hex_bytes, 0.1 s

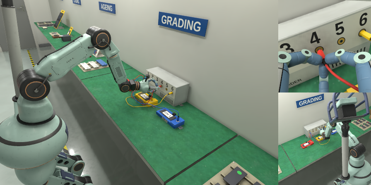R 145 590 1085, 92 22 32, 8 68 -72, 8, tips 0 -14 129, 9 4 132, -11 4 131. Base. Camera 686, 1 50 86, 100 -2 0

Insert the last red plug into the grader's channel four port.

7F980681C7C37F37FCFFF8008008007EF7F07F3800800800800800800
